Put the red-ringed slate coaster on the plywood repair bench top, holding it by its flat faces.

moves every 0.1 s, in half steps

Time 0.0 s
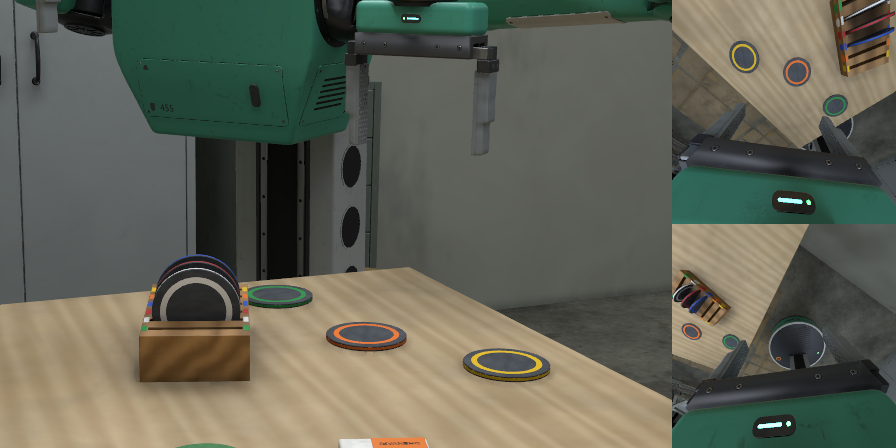C512 R418510535500600500411499545110e357469602 L521534506500600500411500546110e600493557

R504500503 L502502500500500500497
L487504495500504500500
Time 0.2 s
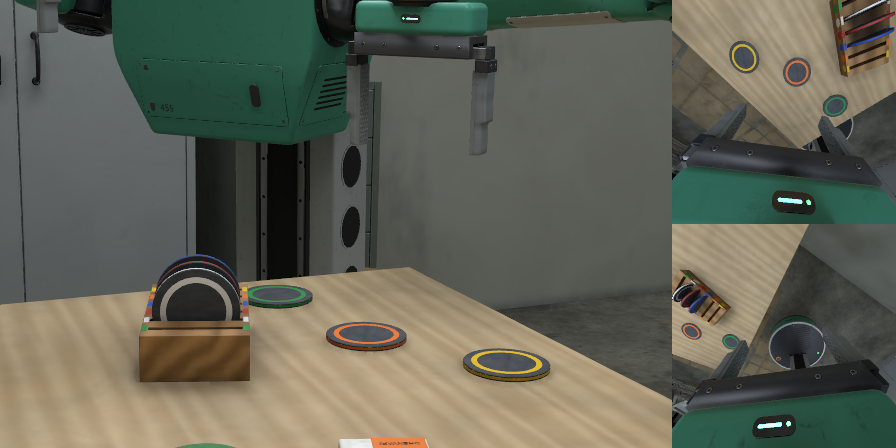C512 R418510535500600500411500545110e357469602 L520534506500600500411500546107e600493557

R502500500 L464506486500512500479
L441508478500522500500
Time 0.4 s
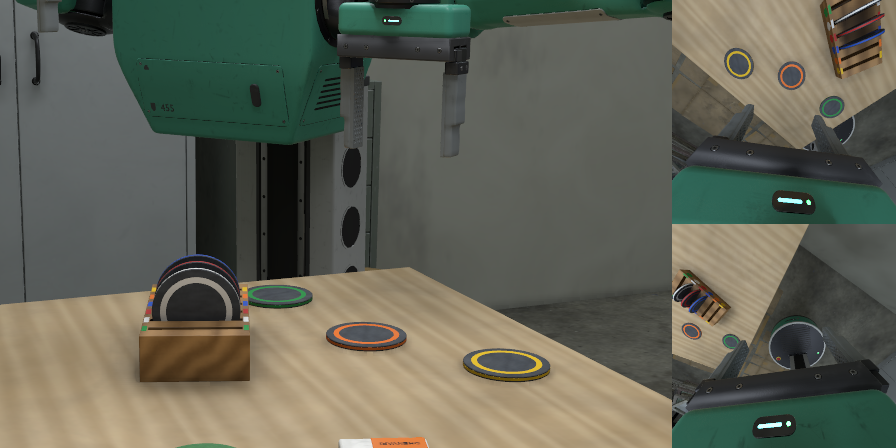C512 R418510535500600500411500545110e357469603 L515535504500600500414500551086e597492554

L428512473500530500478
L424514472500534502500
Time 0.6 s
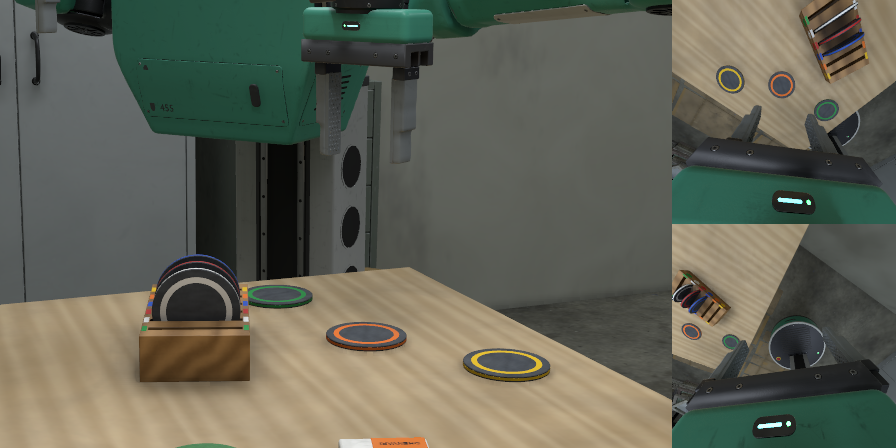C512 R418510535500600500411500545110e357469603 L506536500501600500421501562064e591490548

L426516473500536502478
L430516473500536502500e417486444
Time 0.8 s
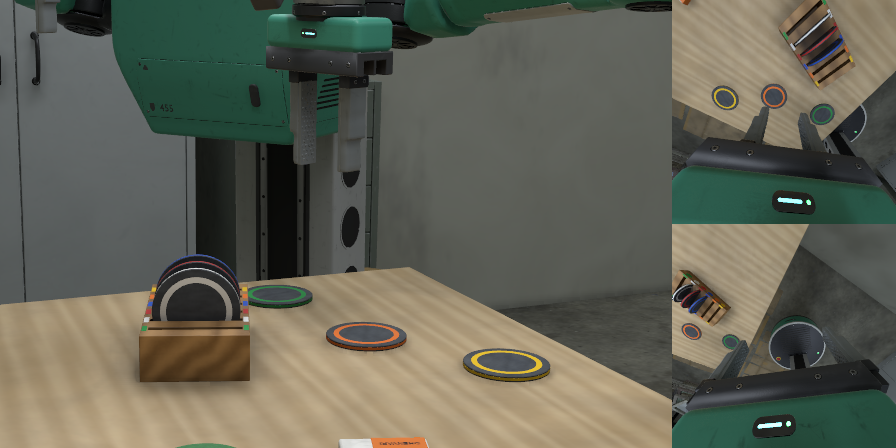C512 R418510535500600500411500545110e357469602 L498538497500600500431500572043e584489543

L430518473500536502478e415486448
L434518474498536500500
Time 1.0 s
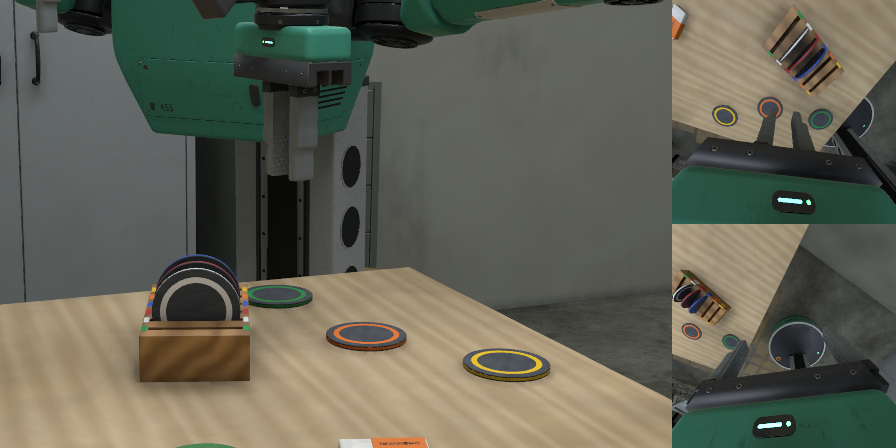C512 R418510535500600500411500545110e357469602 L490540493500600500441500581022e577488538

L440522475498536500492
L447524479500536502500
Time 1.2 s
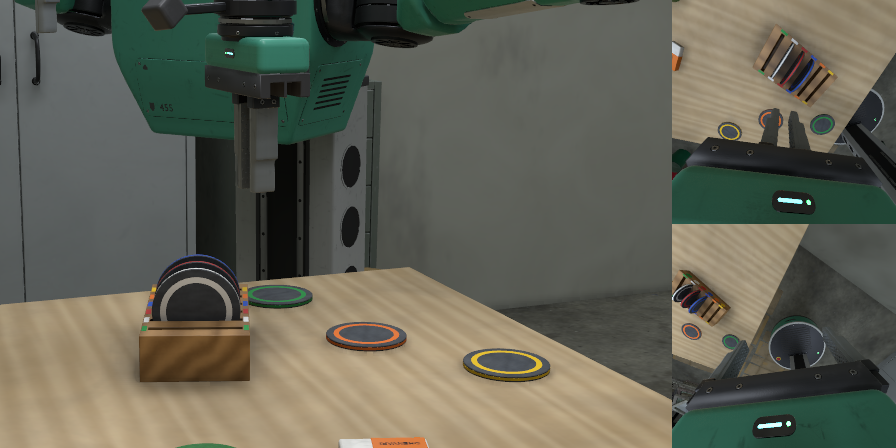C512 R418510535500600500411500545110e357469602 L483542491501600500453500588014e570488534

L453524482500536502500
L460526486500536502500
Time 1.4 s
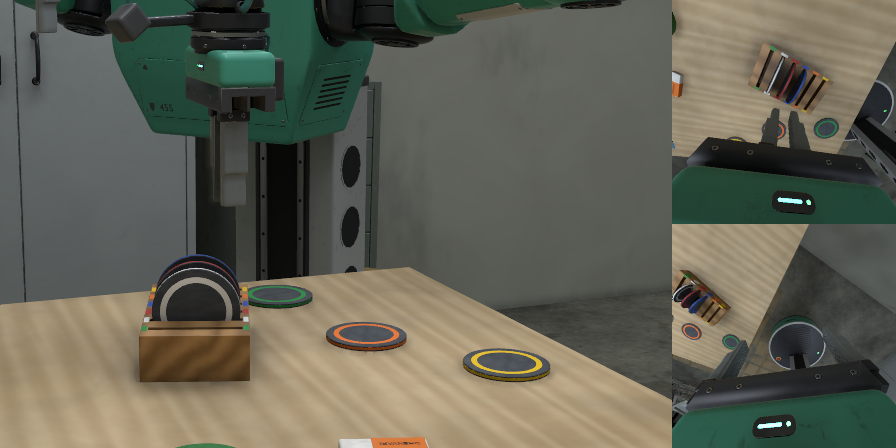C512 R418510535500600500411500545110e357469602 L478545488500600500466500594014e565489532

L466528487500536502500
L477532491500528500500
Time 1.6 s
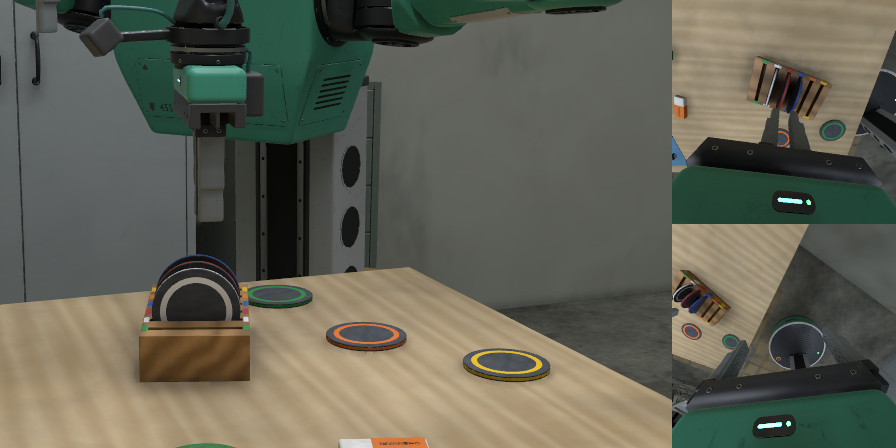C512 R418510535500600500411500545110e357469602 L474548487500600500479500598014e561490530

L487530495500520500500
L496522499500512502500
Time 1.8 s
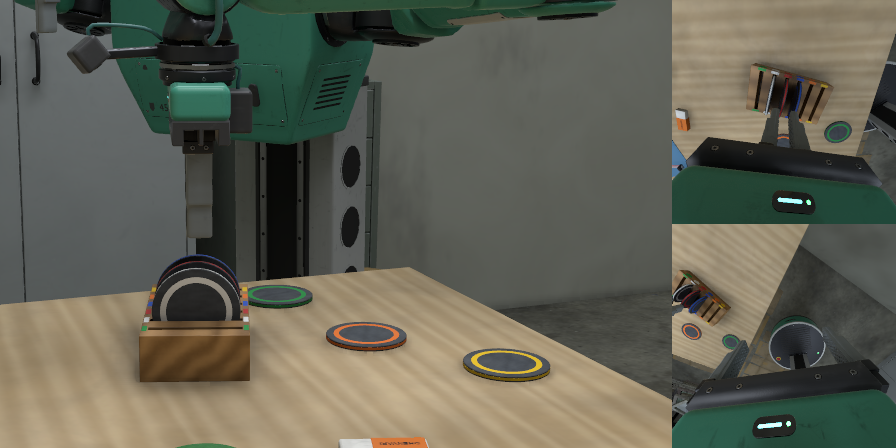C512 R418510535500600500411500545110e357469602 L472551486500600501485499599014e559491529

L502510500
Le479494494
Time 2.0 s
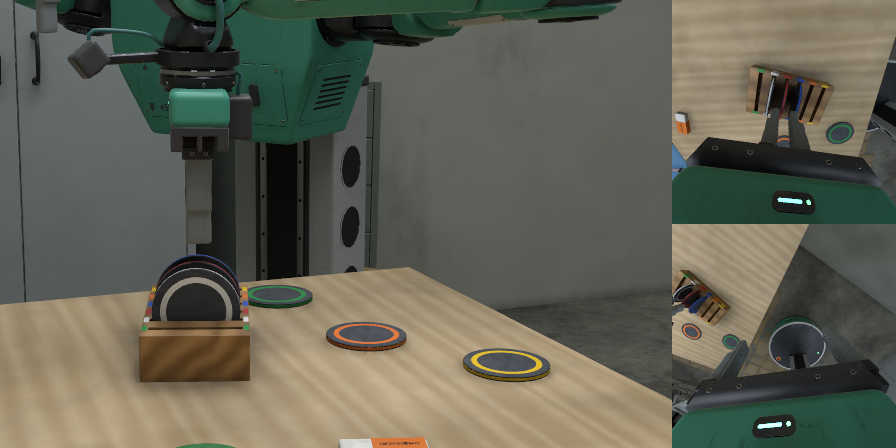C512 R418510535500600500411500545110e357469602 L473552486500600500486500599014e559492529

hold
hold
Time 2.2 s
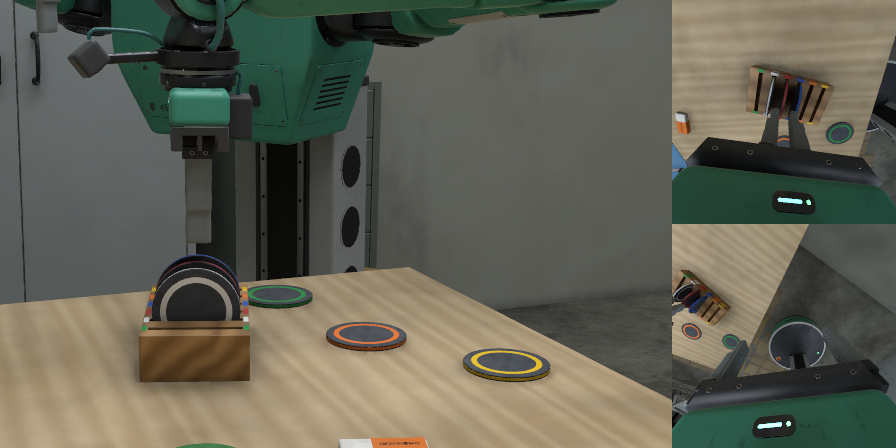C512 R418510535500600500411500545110e357469602 L472552486500600500486500599014e559491529

hold
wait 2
L506502501
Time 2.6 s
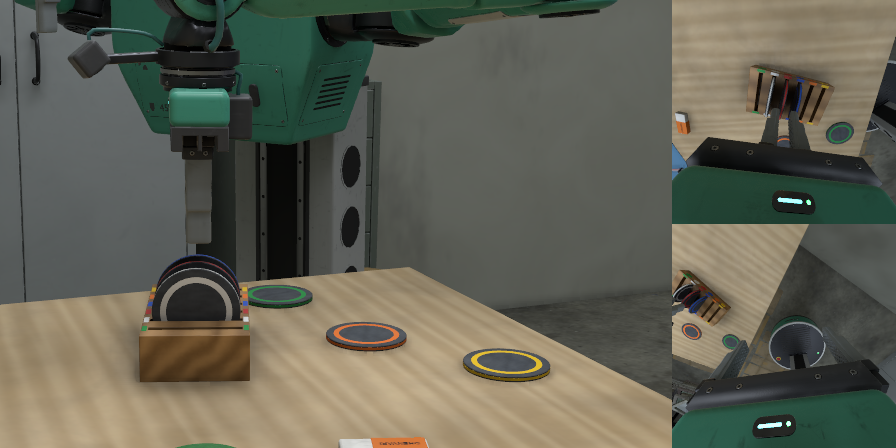C512 R418510535500600500411500545110e357469602 L473552486500600500486500599014e559491529

hold
L505500503
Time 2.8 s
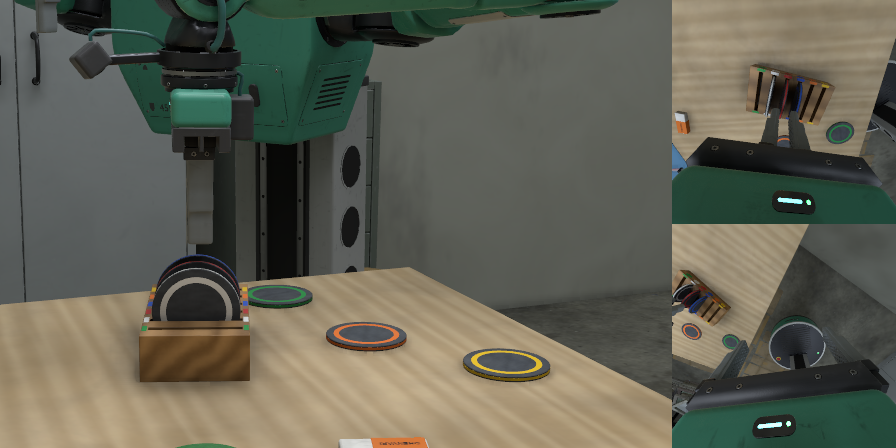C512 R418510535500600500411500545110e357469602 L473552486500600500486500599014e559491529

hold
hold
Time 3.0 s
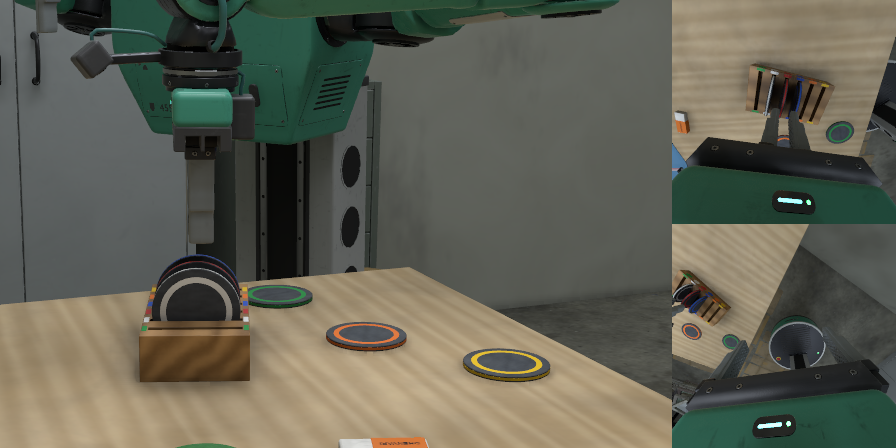C512 R418510535500600500411500545110e357469602 L473552487500600500486500599014e559491529

L502508498500504500500
L502516498500508500500
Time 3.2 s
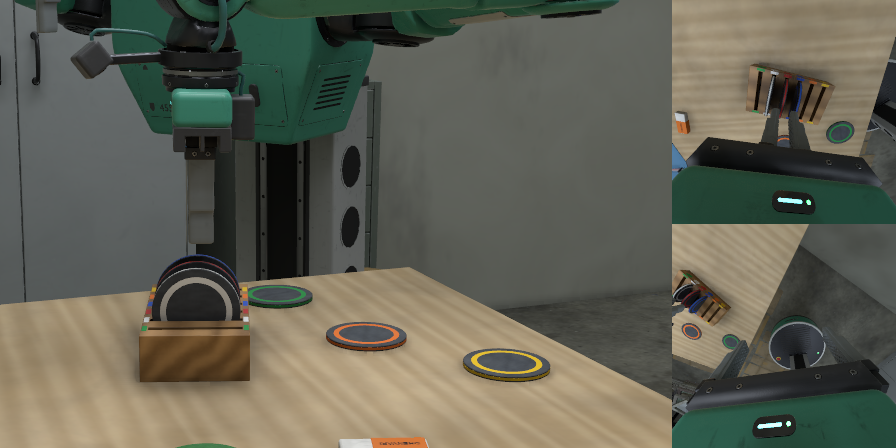C512 R418510535500600500411500545110e357469602 L473552486500600500487500599014e559491529

L504520499498508500500
L504520499498506500500
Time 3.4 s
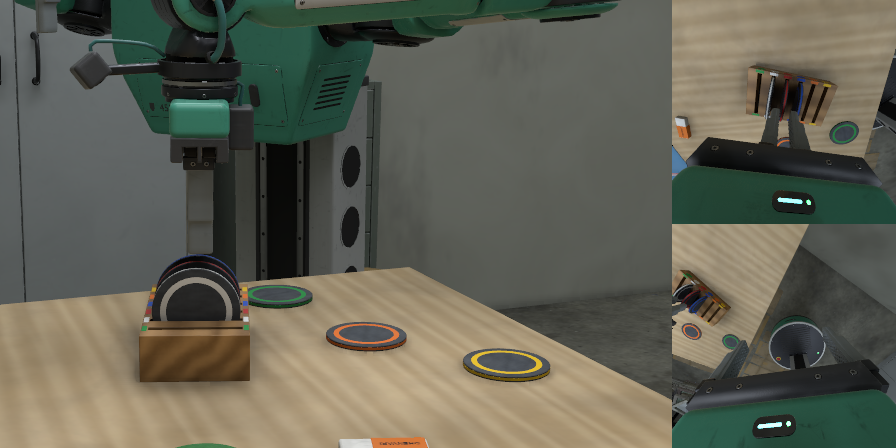C512 R418510535500600500411500545110e357469602 L473555486500600500490500600014e559492529

L504522501
L502524500
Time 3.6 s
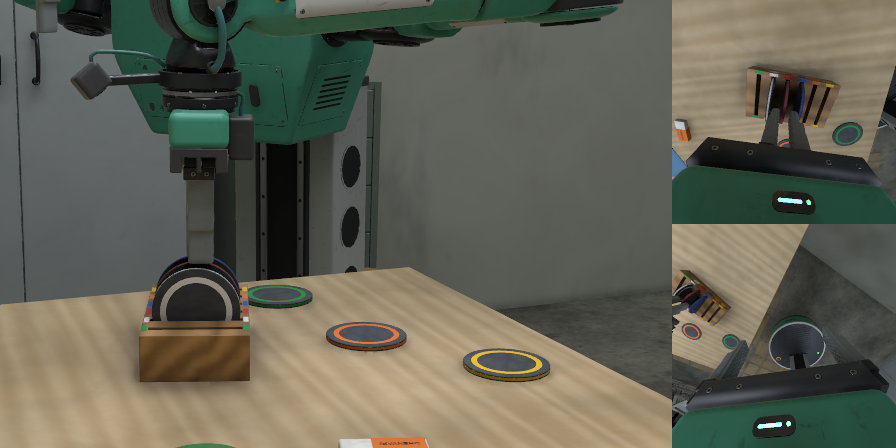C512 R418510535500600500411500545110e357469602 L473557486500600500492500600014e559493529

L502524500
L504520501
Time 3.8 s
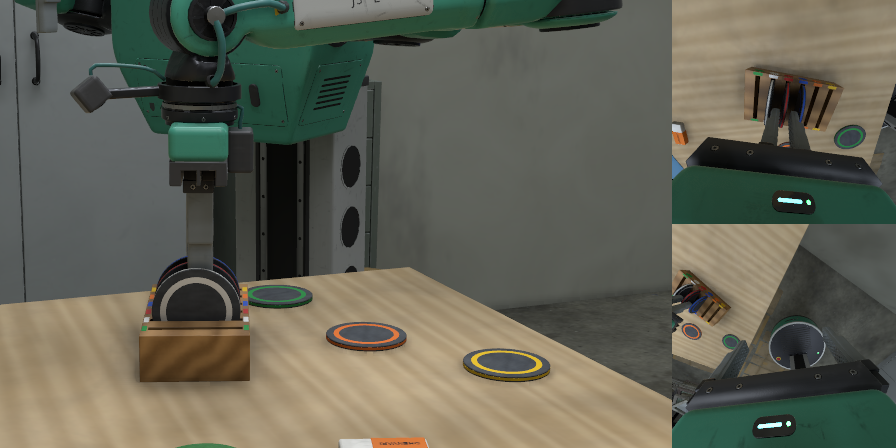C512 R418510535500600500411500545110e357469602 L473560486500600500492501600014e558494528

L504512503
hold
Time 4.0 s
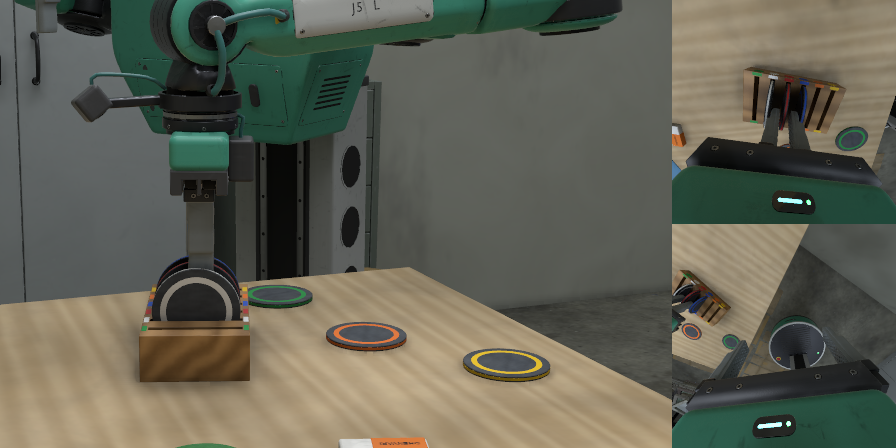C512 R418510535500600500411500545110e357469602 L473561486500600499492501600014e559495528

hold
L502500500500500500485
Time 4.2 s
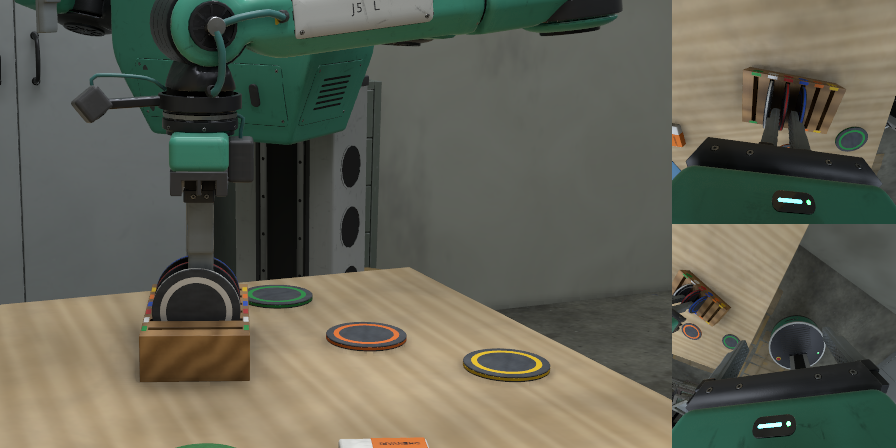C512 R418510535500600500411500545110e357469602 L473561486500600499492501600014e559495528

hold
hold
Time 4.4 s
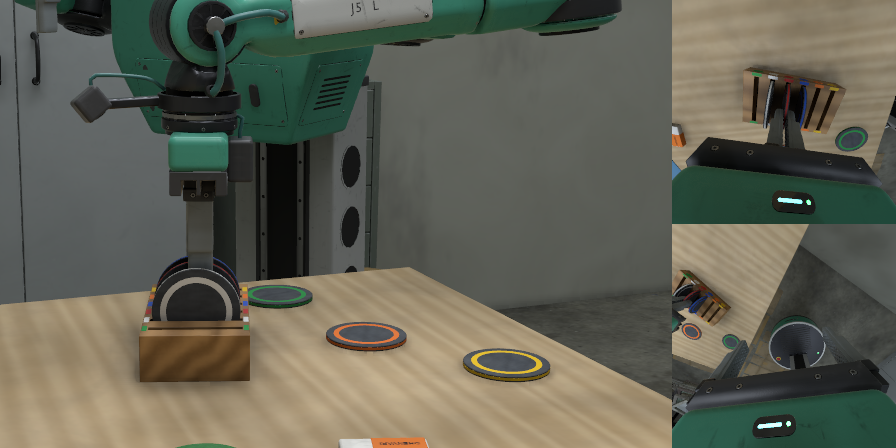C512 R418510535500600500411500545110e357469602 L473561486500600499492501600004e558495528

L504502503
hold
hold
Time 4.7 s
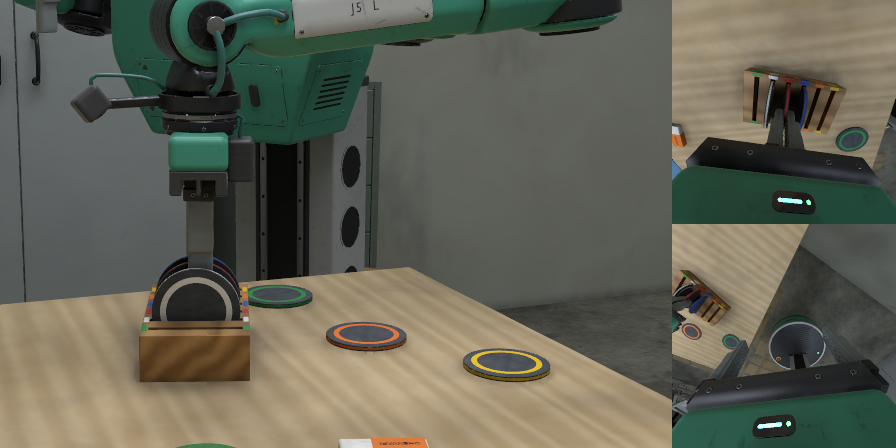C512 R418510535500600500411500545110e357469602 L473561486500600499492501600004e558495528

L504486503
L504470501
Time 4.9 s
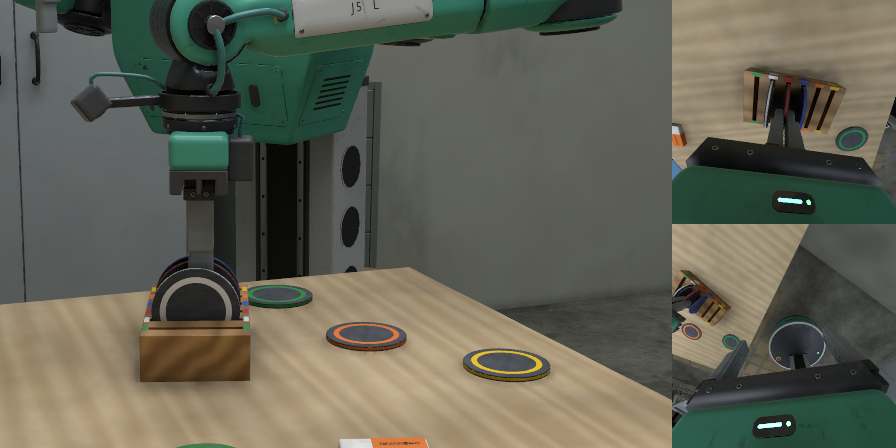C512 R418510535500600500411500545110e357469603 L473560486501600499492501600004e559494528

L504460501
L502454500
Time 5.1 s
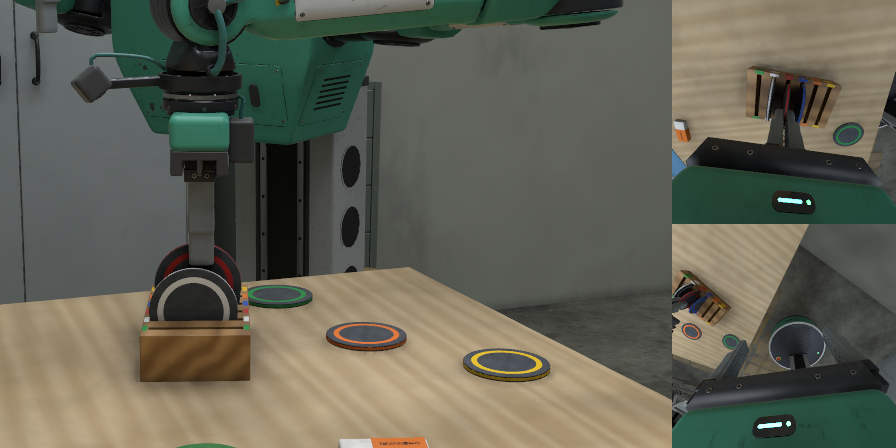C512 R418510535500600500411500545110e357469603 L473556486500600500492500600004e559493529

L502444500e478474496
L504436501
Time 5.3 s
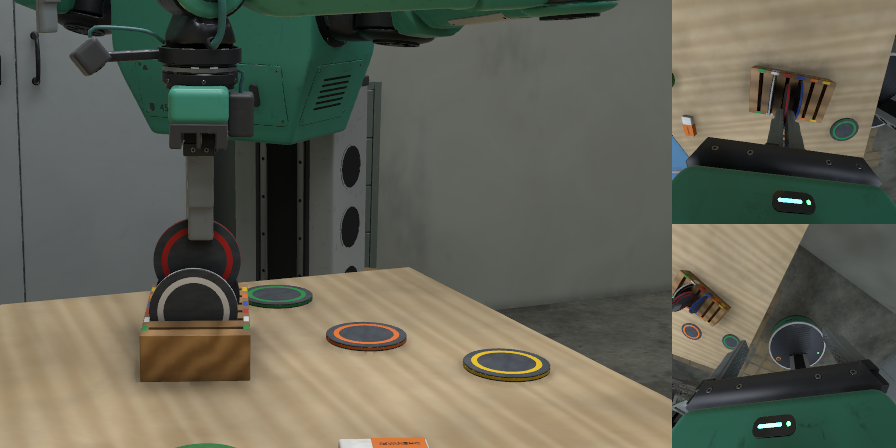C512 R418510535500600500411500545110e357469603 L473550486500600500492501600004e559490529

L504438501
L502452500
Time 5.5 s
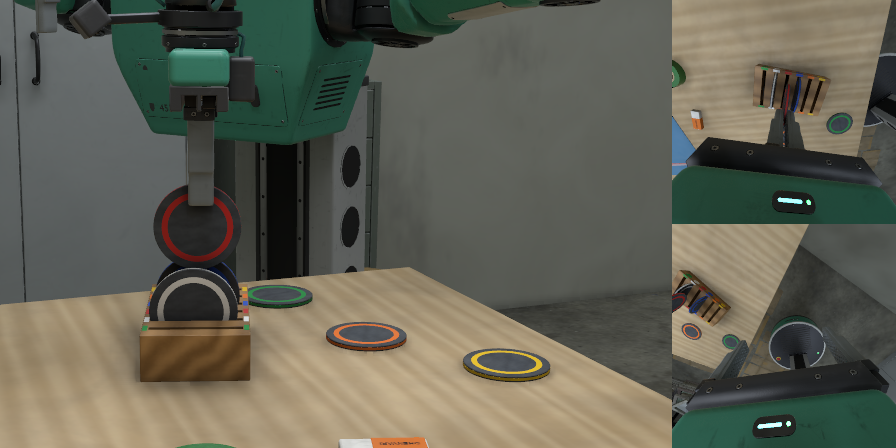C512 R418510535500600500411500545110e357469603 L473542486500600499491501600004e559487529

L502474502
hold
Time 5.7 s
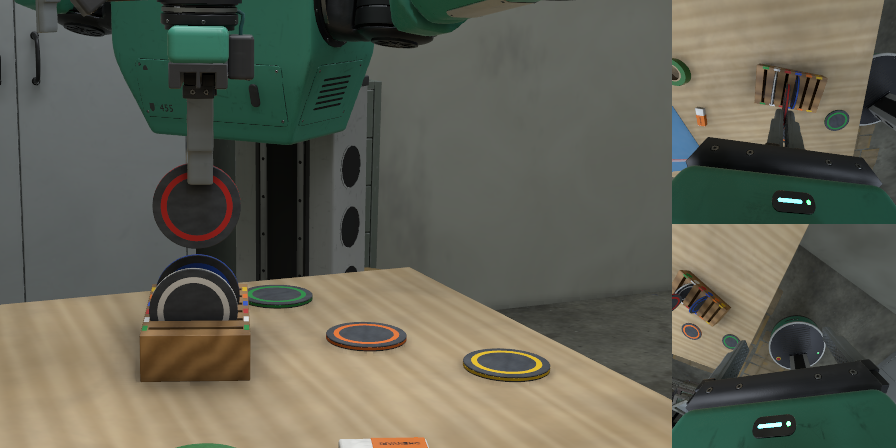C512 R418510535500600500411500545110e357469603 L473539486500600500491500600004e559486529

hold
L504502501
L507500504
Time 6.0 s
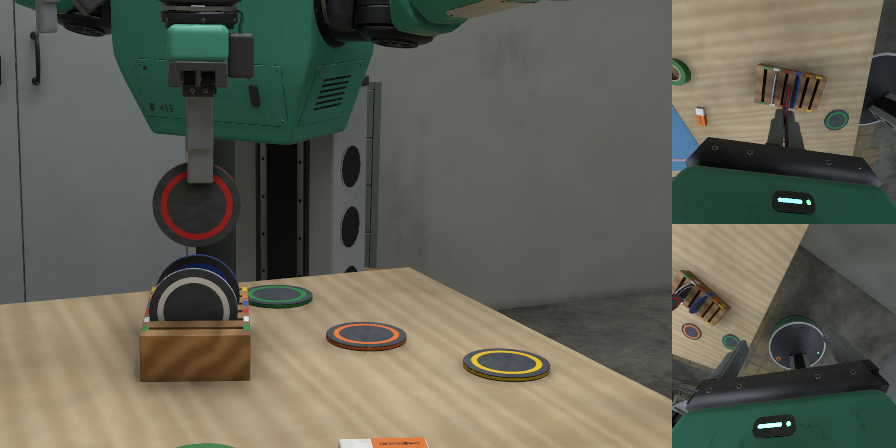C512 R418510535500600500411500545110e357469602 L473539486500600500492500600004e559486529

L525500517504498501500
L546500534510496502500
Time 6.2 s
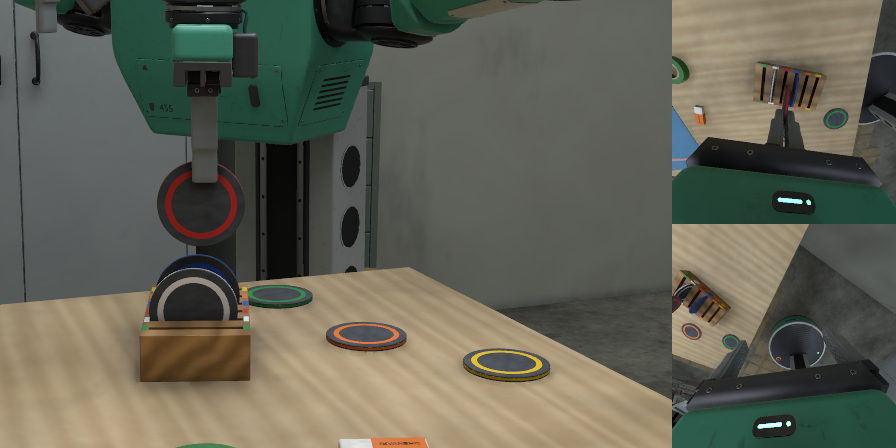C512 R418510535500600500411500545110e357469602 L475539488500600501491499600004e561487530

L566502548520492502500
L577504561528488502500e547512520
